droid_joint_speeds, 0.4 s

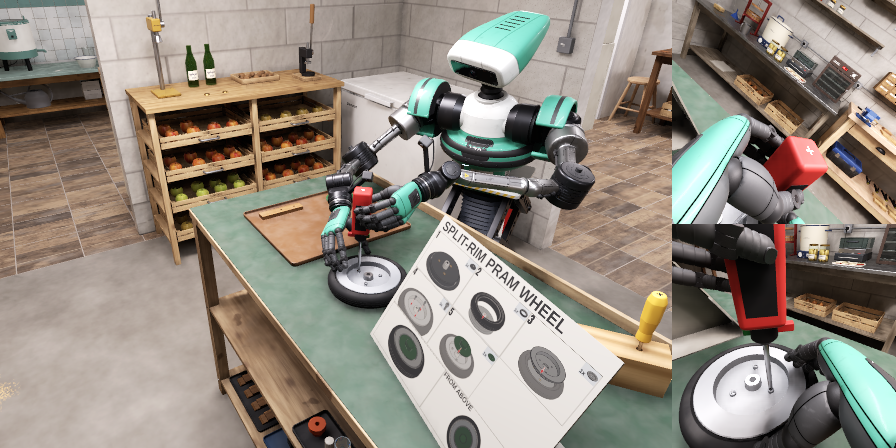R joints 66 26 -42 71 61 -46 33, 727 -75 871, 12 63 -77, 99 0 15, 96, tips 16 -9 123, 21 106 124, 4 106 125, -12 107 121, -28 104 102. L joints 89 24 -72 78 29 -36 126, 745 -49 1024, 41 -85 -33, -90 -43 -1, 36, tips 15 -19 124, 21 -70 126, 4 -70 125, -12 -71 122, -28 -67 109. Torso joints 171. Base. Camera 1588 462 1523, -72 -50 -48, -57 82 0

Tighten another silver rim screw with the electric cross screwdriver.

[0.00, -0.01, 0.00, -0.02, 0.01, 0.00, -0.01, 0.00, 0.000, 0.000, 0.000, 0.000, 0.000, 0.000, 0.000, 0.000, 0.000, 0.000, 0.000, 0.000, 0.000, 0.000, 0.000, -0.04, -0.01, 0.00, -0.02, -0.04, 0.03, 0.01, 0.78, 0.000, 0.000, 0.000, 0.000, 0.000, 0.000, 0.000, 0.000, 0.000, 0.000, 0.000, 0.000, 0.000, 0.000, 0.000, 0.000, 0.000, 0.000, 0.000]
